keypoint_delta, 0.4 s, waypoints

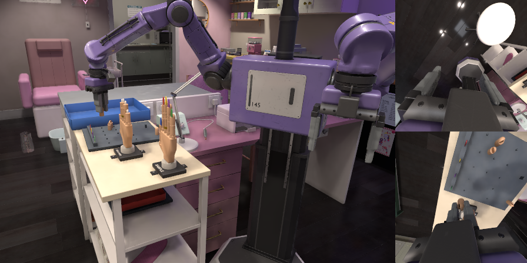R -365 313 1083, -1 100 0, 55 0 84, 16. L 293 230 537, 0 100 0, -86 0 51, 94. Base. Camera 475, 1 35 94, 100 -2 0

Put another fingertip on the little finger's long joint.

R561410448507501517498500484 L500500500501500500501500500 B500500499
